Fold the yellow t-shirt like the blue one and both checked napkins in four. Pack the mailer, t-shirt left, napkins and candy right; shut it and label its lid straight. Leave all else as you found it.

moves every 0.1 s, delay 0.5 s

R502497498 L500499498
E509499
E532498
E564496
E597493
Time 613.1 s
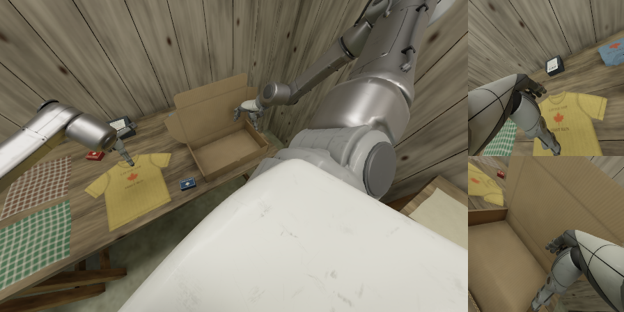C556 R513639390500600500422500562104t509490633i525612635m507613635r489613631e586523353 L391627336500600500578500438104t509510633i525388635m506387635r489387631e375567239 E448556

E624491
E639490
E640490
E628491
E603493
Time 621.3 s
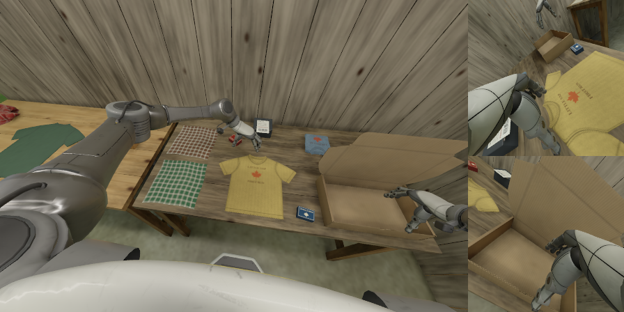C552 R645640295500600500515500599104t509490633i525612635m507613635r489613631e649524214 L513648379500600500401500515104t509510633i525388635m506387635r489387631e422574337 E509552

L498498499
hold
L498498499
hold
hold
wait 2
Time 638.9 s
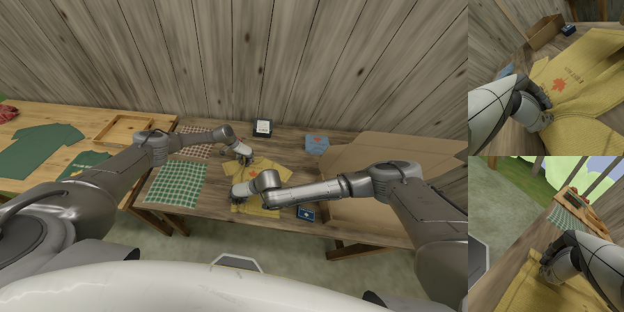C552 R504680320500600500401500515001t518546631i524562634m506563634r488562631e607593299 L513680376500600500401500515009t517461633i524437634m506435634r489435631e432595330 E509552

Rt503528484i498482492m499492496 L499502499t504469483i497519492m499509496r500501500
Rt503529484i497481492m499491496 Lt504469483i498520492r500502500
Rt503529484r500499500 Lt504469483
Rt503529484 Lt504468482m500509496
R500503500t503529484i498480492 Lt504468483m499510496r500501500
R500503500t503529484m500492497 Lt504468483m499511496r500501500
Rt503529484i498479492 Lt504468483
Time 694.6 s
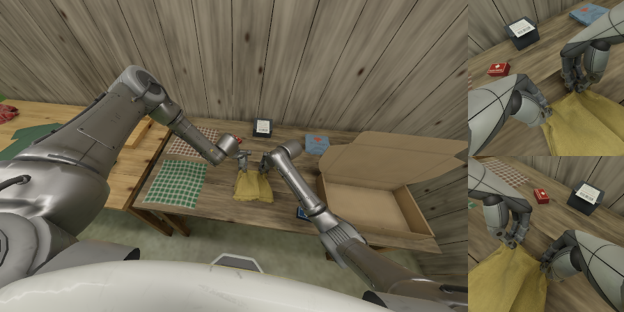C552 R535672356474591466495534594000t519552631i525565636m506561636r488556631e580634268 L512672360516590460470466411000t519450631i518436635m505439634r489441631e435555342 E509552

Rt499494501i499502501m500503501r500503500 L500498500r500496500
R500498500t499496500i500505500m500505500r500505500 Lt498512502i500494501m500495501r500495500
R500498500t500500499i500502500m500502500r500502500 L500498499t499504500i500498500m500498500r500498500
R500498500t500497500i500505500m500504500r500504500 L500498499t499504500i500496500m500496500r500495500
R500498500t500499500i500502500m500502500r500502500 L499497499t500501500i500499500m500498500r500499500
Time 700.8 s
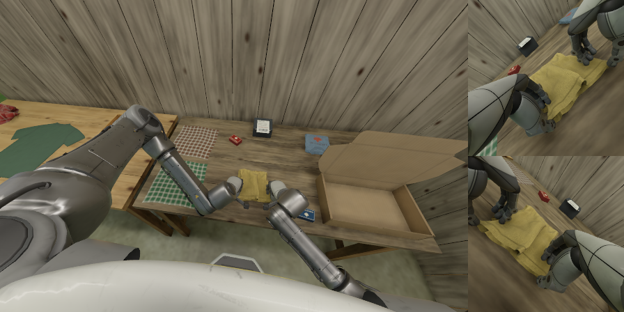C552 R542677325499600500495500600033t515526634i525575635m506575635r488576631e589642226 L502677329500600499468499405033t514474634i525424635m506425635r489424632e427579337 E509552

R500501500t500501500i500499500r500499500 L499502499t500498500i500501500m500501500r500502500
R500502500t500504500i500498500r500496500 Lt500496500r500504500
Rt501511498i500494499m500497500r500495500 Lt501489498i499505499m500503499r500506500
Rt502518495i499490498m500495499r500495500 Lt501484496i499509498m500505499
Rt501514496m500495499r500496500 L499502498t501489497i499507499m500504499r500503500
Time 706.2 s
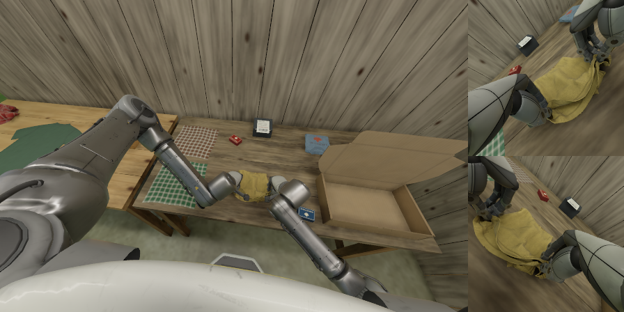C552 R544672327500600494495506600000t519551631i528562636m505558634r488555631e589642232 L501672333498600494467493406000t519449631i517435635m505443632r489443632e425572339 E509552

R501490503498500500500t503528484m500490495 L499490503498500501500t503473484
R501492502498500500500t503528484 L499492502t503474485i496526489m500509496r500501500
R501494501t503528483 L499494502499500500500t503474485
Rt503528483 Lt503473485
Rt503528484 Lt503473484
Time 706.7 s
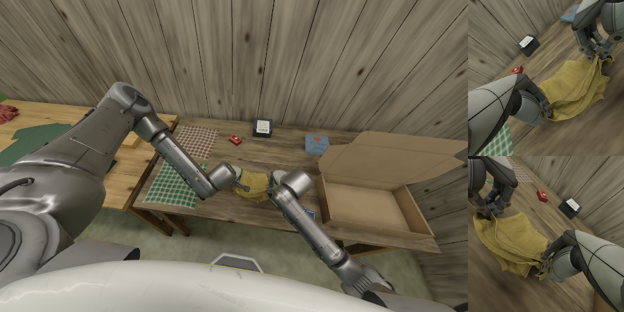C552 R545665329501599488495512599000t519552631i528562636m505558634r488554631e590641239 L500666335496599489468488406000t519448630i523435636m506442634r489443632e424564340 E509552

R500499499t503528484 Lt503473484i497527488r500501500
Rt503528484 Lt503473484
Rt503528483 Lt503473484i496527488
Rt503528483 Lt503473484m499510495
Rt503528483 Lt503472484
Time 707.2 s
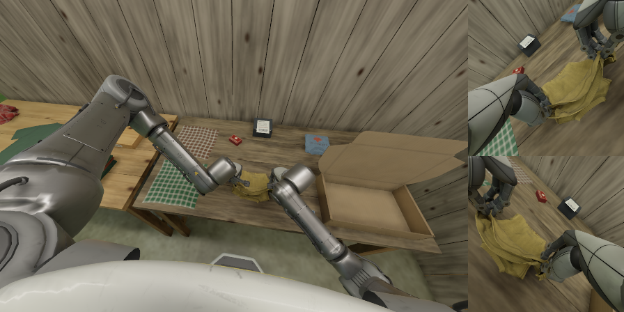C552 R545663330501599486495514599000t519552631i528562636m505558634r488554631e590640243 L500663336495599487468486406000t519448630i523435636m507442634r489444632e423560340 E509552

Rt503528483 Lt503472484
Rt503528483 Lt503472484
Rt503528484 Lt503473484
Rt503528484 Lt503473484
Rt503528483 Lt503473484
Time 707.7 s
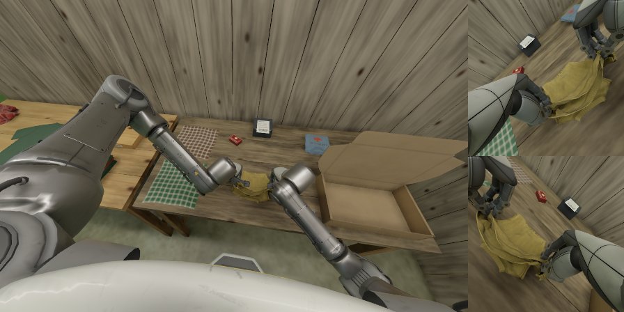C552 R545662331501599486495514599000t519552631i528562636m505558634r488554631e590640243 L500663336495599487468486406000t519448630i525436636m507442634r489445632e423560340 E509552

Rt503528483 Lt503473484
Rt503528483 Lt503473484
R500496500t503528483 L499496500t503473484
R501493501499501500500t503528483 L499493502t503473484e503489502
R501491503t503528483 L499491503499499500500t503473484e502487502
R501491503500501500500t503528483 L499491503t503473484e499490501
R501490504500502500500t503528483 L500490504500499501500t503473484e499491501
R501490504t503528483 L499490505500498501500t503473484
R502490505499501500500t503528483 L499489506t503473484
R502490506499501500500t503528483 L499489507499499500500t503473484
R502489507499502500500t503528483 L500489508499498500500t503473484
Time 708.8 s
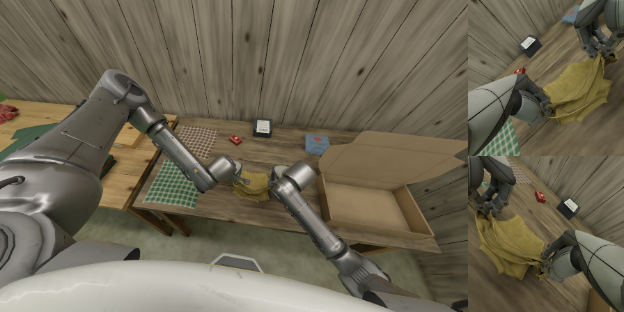C552 R545660331501599485496515599000t519552631i529562636m505558634r488554631e590640245 L499660337495599486468486406000t519447631i525435637m507442634r489445632e423556341 E509552

R502489508500502500500t503528483 L500490509t503473484
R503490509500502500500t503528483e500493513 L499490510500498500500t503473484
R503491510499502499500t503528483 L499490510499498500500t503473484
R503492510499502499500t503528483 L500492511499498500500t503473484
R503493511500502500500t503528483 L500494512t503473484
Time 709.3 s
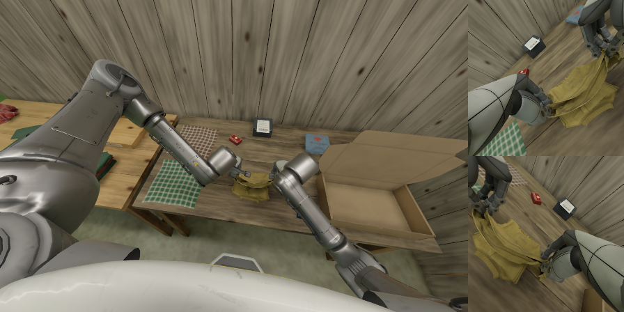C552 R546655334500599484498516599000t519552631i529562636m505558634r488554631e589639250 L499655341495599485470484406000t519447631i525435637m507442634r489445632e422551341 E509552

R503494513t503528483 L500494513500499500500t503473484e504491500
R503496513499501500500t503528483 L500495513499499501500t503473484
R504497514t503528483 L501497515499499501500t503473484m499510495
R505497516t503528483 L501497518t503473484
R505497519500500500500t503528483 L501497519499500500500t503473484
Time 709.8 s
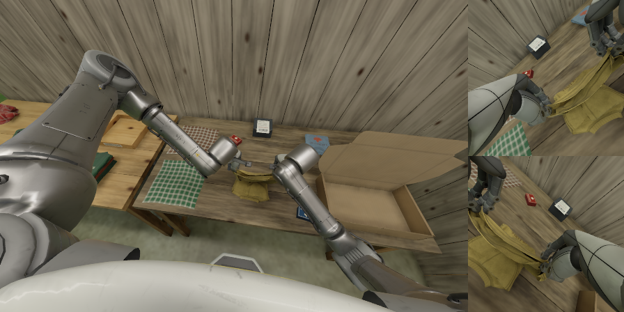C552 R548651340500598483502517598000t519552631i529562636m505558634r488554631e588637257 L499651347496599483474483405000t519447631i525435637m507442634r489445632e421546341 E509552

R504498520499500500500t503528483 L501497520t503473484
R504498521t503528483 L501498521t503473484
R505498521t503528483 L501498522500500500500t503473484e507496501
R505498522500500500500t503528483 L502498522499500500500t503473484e511493502
R505498521499500500500t503528483e499488519 L502499522t503473484e510496502
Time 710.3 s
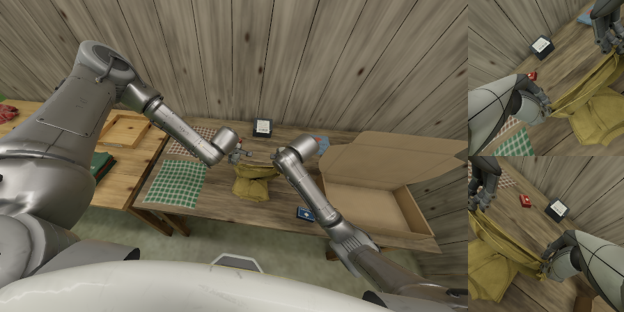C552 R550649348499598481504519598000t519552631i529562636m505558634r488554631e588634264 L499649355495598482476481405000t519447631i525435637m507442634r489445632e423542341 E509552

R505501520t503528483e499491518 L502502521t503473484
R504506521500500500500t503528483 L501506521499500500500t503473484
R504508522500500500500t503528483 L501507522t503473484
R504512521t503528483 L501512522500500501500t503473484
R504514520500500500500t503528483 L502515521500500501500t503473484
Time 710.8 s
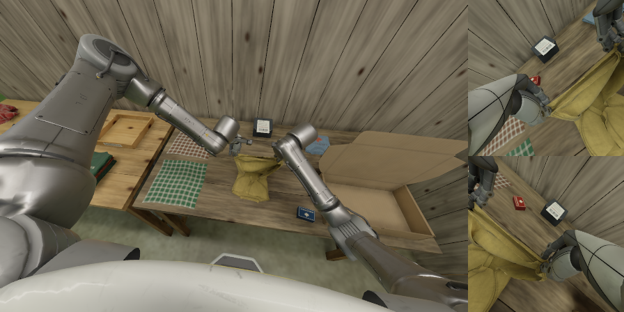C552 R552649360499598480504521598000t519552631i529562636m505558634r488554631e587629273 L500649367495598480476479405000t519447631i524435637m507442634r489445632e426540341 E509552

R505516520499501500500t503528483 L502516520t503473484
R505516519t503528483 L502516519500499500500t503473484
R504516518500500500500t503528483 L501516518499499500500t503473484
R503515517t503528483 L501515517t503473484e517514500
R503514515500500500500t503528483 L501513516t503473484
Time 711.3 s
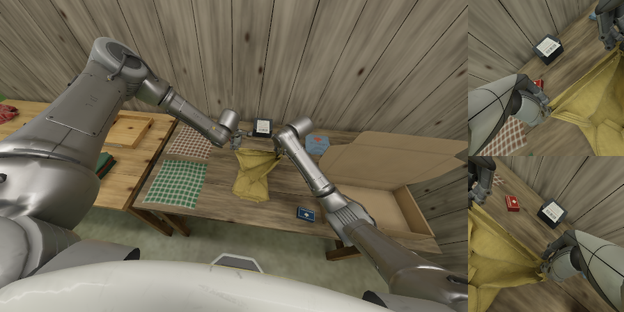C552 R555652372499597478503522597000t519552631i529562636m505558634r488554631e586624281 L501652379494597478476477406000t519447631i524435637m507442634r489445632e431542342 E509552

R503512514t503528483 L501512514t503473484
R503512513t503528483 L501512513500500500500t503473484
R502511512t503528483 L500512512t503473484
R502511511500500499500t503528483 L500510512t503473484
R502510511t503528483 L501510510t503473484
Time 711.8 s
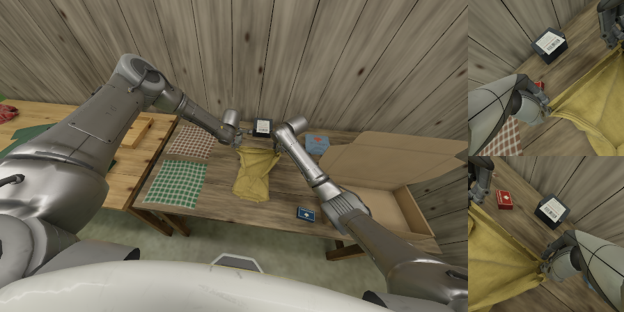C552 R557661383499597475504525597000t519552631i529562636m505558634r488554631e583620287 L503661390494597476476475406000t519447631i524435637m507442635r489445632e439549342 E509552

R502510510t503528483 L501510510500500501500t503473484
R502510508t503528483 L501509509t503473484
R503509507500500500500t503528483 L500508508t503473484
R502508506t503528483 L500508506t503473484
R501506506t503528483 L500507505t503473484
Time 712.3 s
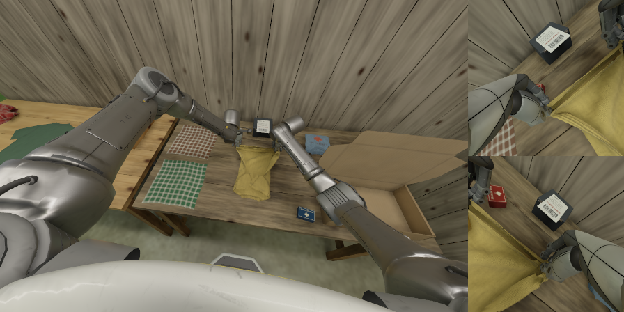C552 R558668390499597475504525597000t519552631i529562636m505558634r488554631e579616293 L503668398494597475476474406000t519447631i524435637m507442634r489445632e445556342 E509552

R501504503t503528483 L499504502t503473484
Rt503528483 Lt503473484e507506499
Rt503528483 Lt503473484
Rt503528483 L499499498500500500500t503473484
Rt503528483 Lt503473484
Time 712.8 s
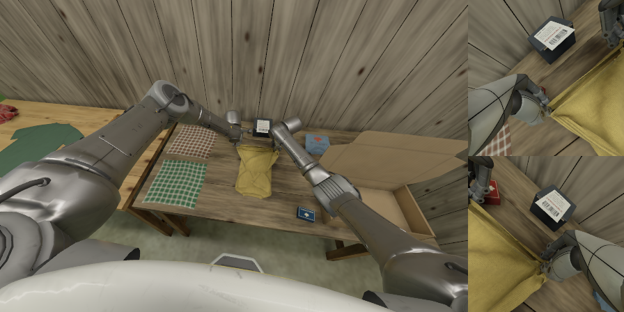C552 R559673396499596474504526596000t519552631i529562636m505558634r488554631e575613297 L504673404493596475476474407000t519447631i524435637m507442634r489445632e450564341 E509552

Rt503528483 Lt503473484
Rt503528483 Lt503473484
Rt503528483 Lt503473484
Rt503528483 Lt503473484
Rt503528483 Lt503473484
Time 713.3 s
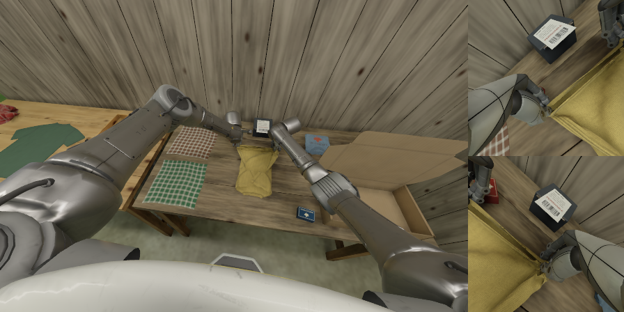C552 R559675397499597474504526597000t519552631i529562636m505558634r488554631e574612298 L504675405493597475476474406000t519447631i524435637m506443634r489445632e452566340 E509552

Rt503528483 Lt503473484
Rt503528483 Lt503473484
Rt503528483 Lt503473484
Rt503528483 Lt503473484
Rt503528483 Lt503473484
Rt503528483 Lt503473484
Rt503528483 Lt503473484
Rt503528483 Lt503473484
Rt503528483 Lt503473484
Rt503528483 Lt503473484
Rt503528483 Lt503473484
Rt503528483 Lt503473484
Rt503528483 Lt503473484
R499498498t503528483 L500497498t503473484
R498497499500500501500t503528483 L502496497500500499500t503473484
R497497499501500502500t503528483 L504494495500500498500t503473484
R496497499501499502500t503528483 L504494495501501498500t503473484
R496497499501499502500t503528483 L505493495501501497500t502480489i497524490m499507496
R495496500501499502500t503528483i492476489 L506493495500500497500t500487494i498519493m500505498
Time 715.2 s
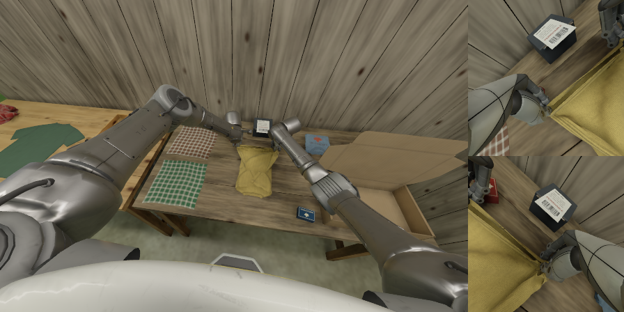C552 R559675397499597474504526597000t519552631i529562636m505558634r488554631e574612298 L504675405493596475476474407000t519447630i524435637m506443634r489445632e452566340 E509552

R495496500501500503500t503528483 L507494496500500497500t500492497i500516495m500503499
R495497500501500503500t503528484 L507494496500501497500t500492497
R495498499501499503500t503528484 L507495496500501497500t500492497r500501500
R494497499501499503500t503528483 L508495496500501496500t500491496
R494498500501499503500t503528483r500499500 L509496496500500496500t500491496i497516494m500504498
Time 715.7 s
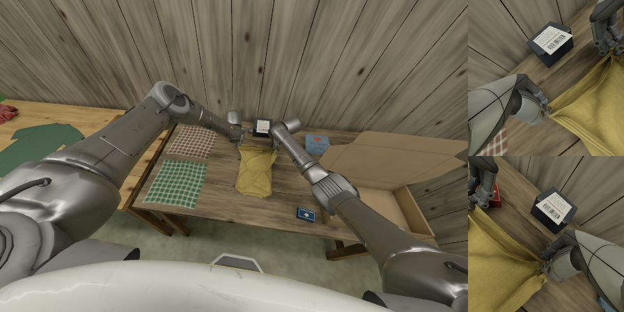C552 R557674397496597475502525597000t519552631i529562636m505558634r488554631e575612298 L507672403497597475474475407000t519447631i522435637m506443634r489445632e451564341 E509552

R494499501501499503500t503528483 L509498497500500497500t500491496e507504498
R495499502501499503500t503528483 L509499498500501497500t500491496e510506499
R495499503501500503500t503528483 L510500500500501497500t500491496
R495499504501500503500t503528483 L511500501500500497500t500491496
R495499504501499503500t503528483 L510500502500500497500t500491496
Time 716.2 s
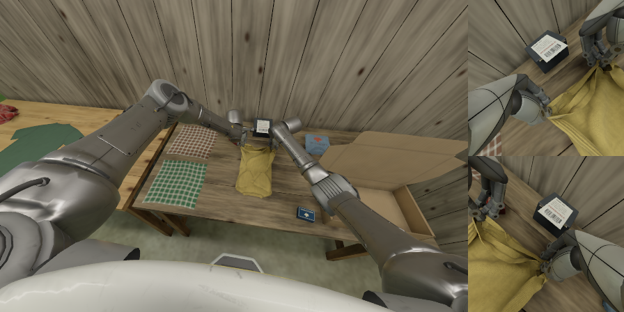C552 R554673398491597477499523597000t519552631i528562636m505558634r488554631e574613298 L512670402502597475472477407000t519448631i526436637m506442635r489446632e450563341 E509552

R495499504500499503500t503528483 L510500502500501497500t500491496
R495499504500500503500t503528483 L509501503500501497500t500491496
R496500504501500503500t503528483 L507501503501500497500t500491496
R497500504t503528483 L507501502t500491496
R498500503502500501500t503528483 L506501502501500498500t500490496
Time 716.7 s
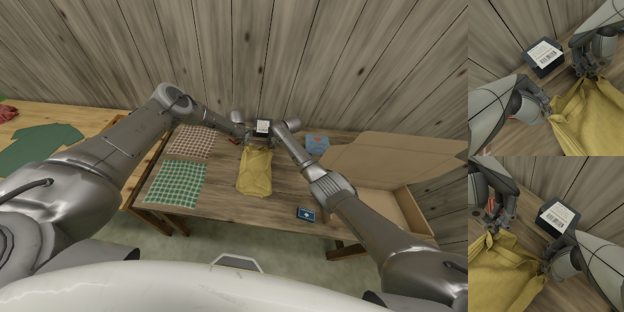C552 R551673400486597478497521598000t519552631i528562636m505558634r488553631e573612299 L518670403507596475470478407000t519448631i526436637m506443635r489446632e453565340 E509552

R498501502502500501500t503528483 L505502502501500498500t500490496
R497501502501500502500t503528483 L505503502t500490496
R497500503t503528483 L504503502501500499500t500491496
R498500502501500501500t503528483 L503503502501499498500t500491496
R499500502t503528483 L502502501t500490496
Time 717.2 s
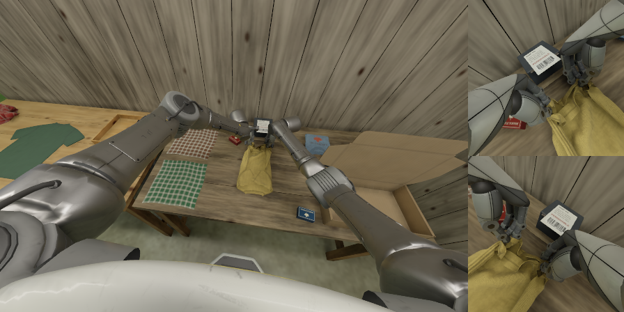C552 R549674403482596479495521598000t519552631i528562636m505558634r488553631e571609302 L523672406512596475468479408000t519448631i526436637m506443635r489446632e457570338 E509552

R499500501501500501500t503528483 L502502500501500499500t500490496
R499500500t503528483 L502502500t500490496
R499500499501501500500t503528483 Lt500491496
Rt503528483 L500499497501500500500t500491496
Rt503528483 Lt500491496
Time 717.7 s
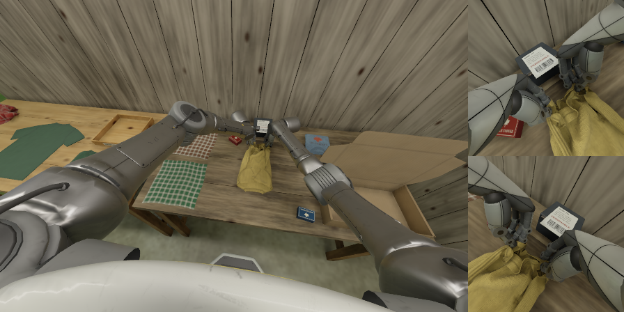C552 R548675406479596481495519598000t519552631i528562636m505558634r488553631e569607303 L525674409515596476468481407000t519448631i526436637m506443635r489446632e461576336 E509552

Rt503528483 Lt500490496
Rt503528483 Lt500490496
Rt503528483 Lt500490496
Rt503528483 Lt500491496
R500498497t503528483 Lt500491496
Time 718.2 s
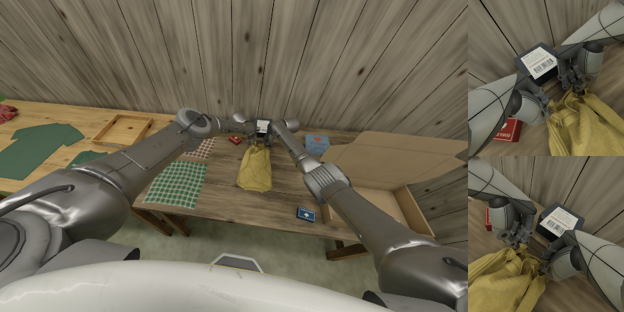C552 R548676407479596482496518598000t519552631i528562636m505558634r488553631e568606304 L526676410515596476468482407000t519448631i526436637m506443635r489446632e465579334 E509552

Rt503528483 Lt500490496
R499498497t503528483 Lt500490496
Rt503528483 Lt500490496
Rt503528483 Lt500491496
Rt503528483 Lt500491496
R501498497t503528483 L498497496t500491496
R504496496t503528483 L497496496t500490496
R507496494501500499500t503528483 L496495495501500501500t500490496
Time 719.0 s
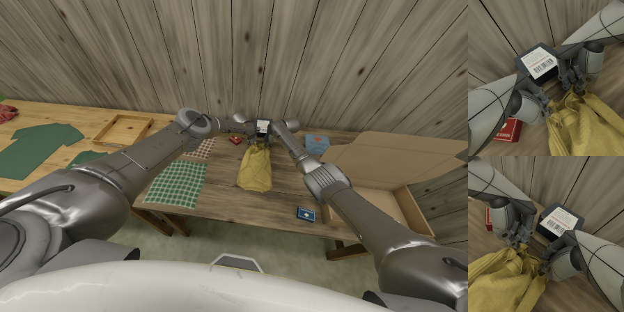C552 R548676406479596482496518598000t519552631i528562636m505558634r488553631e568607304 L526676410515596477468482407000t519448631i526436637m506443635r489446632e465579334 E509552

R508495494501500498500t503528483 L495494494502499502500t500490496
R509496493501500498500t503528483 L495494494t500491496
R510496493501500498500t503528483 L494494494501500501500t500489496i497516494e497491503
R511496494501500497500t503528483 L494496493501500502500t500491496
R511496493500500497500t503528483 L494495495502500503500t500491496
R512496493500500497500t503528483 L494496494502500503500t500491496
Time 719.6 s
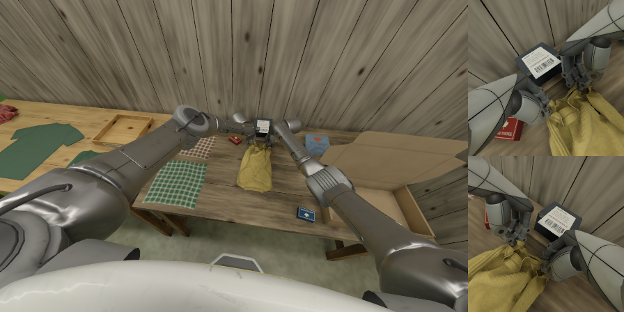C552 R550675405480596483496517598000t519552631i528562636m505558634r488553631e570608302 L525675409514596477468483407000t519448631i526436637m506443635r489446632e463578335 E509552

R512496494501500497500t503528483 L494496495502499502500t500491496
R511498495501500497500t503528483 L494497495502499502500t500491496
R511498495501500497500t503528483 L495497495502500503500t500491496
R512498496501500497500t503528483 L495498497502500503500t500490496
R511499497501501497500t503528483 L496499497501499502500t500490496
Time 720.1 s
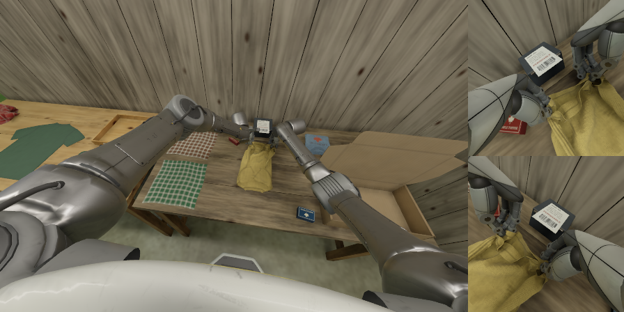C552 R556673402484597484497516599000t519552631i528562636m505558634r488553631e575612298 L523673408510597480469484406000t519448631i526436637m506443635r489446632e460572337 E509552

R510500497500501497500t503528483 L497499498501499502500t500490496
R510501497500501497500t503528483 L497500498501499503500t500491496
R509501498500501497500t503528483 L497500498501499503500t500491496
R508502499500501497500t503528483 L497501498501499503500t500490496
R508502499500501497500t503528483 L497501499501499503500t500490496
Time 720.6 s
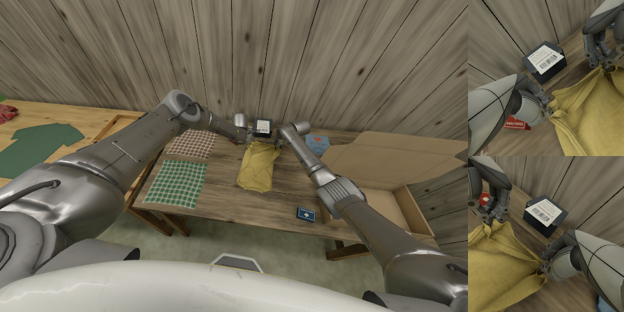C552 R563673401490598486498514599000t519552631i528562636m505558634r488553631e579614295 L520673408506599484471486405000t519448631i526436637m506443635r489446632e458569339 E509552

R507502499t503528483 L497502499501499502500t500490496
R506502499500501498500t503528483 L498502499501499502500t500491496
R505502499500501497500t503528483 L498502499t500491496
R504502499t503528483 L498502499500499502500t500491496
R504502500t503528483 L498502499t500490496
